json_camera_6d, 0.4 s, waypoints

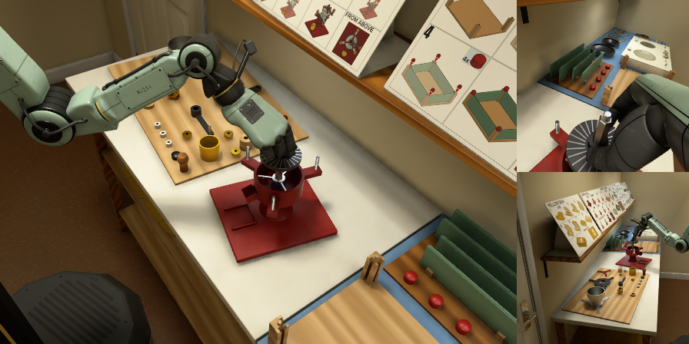R 47 -52 984, 27 48 84, 64 56 -53, 12, tips 21 35 149, 21 78 150, 8 54 75, -13 52 68. Base. Camera 885, 3 -70 -71
{"arm": {"position": [0.047, -0.052, 0.984], "rotation": [0.721, -0.676, 0.149, 0.636, 0.562, -0.529], "gripper": 0.012, "thumb": [0.021, 0.035, 0.149], "index": [0.021, 0.078, 0.150], "middle": [0.008, 0.054, 0.075], "ring": [-0.013, 0.052, 0.068]}, "base": [0.000, 0.000, 0.000]}

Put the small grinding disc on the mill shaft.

{"arm": {"position": [0.044, -0.011, 1.025], "rotation": [0.723, -0.677, 0.141, 0.634, 0.569, -0.523], "gripper": 0.000, "thumb": [0.023, 0.050, 0.145], "index": [0.023, 0.063, 0.146], "middle": [0.008, 0.053, 0.077], "ring": [-0.013, 0.052, 0.068]}, "base": [0.000, 0.000, 0.000]}
